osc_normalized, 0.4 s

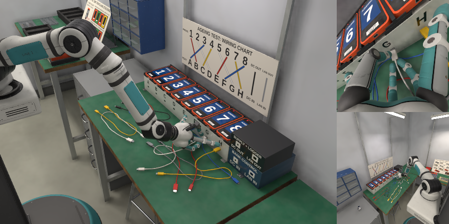R 707 -358 43, 85 2 -53, -53 -1 -85, 22, tips 0 -18 147, 109 -36 133, 11 16 147, -11 16 147, -112 -37 130. Base. Camera 89 -1151 861, 42 71 -57, 86 -52 -1

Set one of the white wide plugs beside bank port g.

[-0.006, -0.005, -0.018, 0.003, -0.009, 0.000, 0.88, 0.000, 0.032, -0.017, -0.006, 0.006, 0.011, -0.018, -0.024, -0.015, 0.020, -0.023, -0.016, 0.010, 0.004, 0.006, 0.000, 0.000, 0.000]
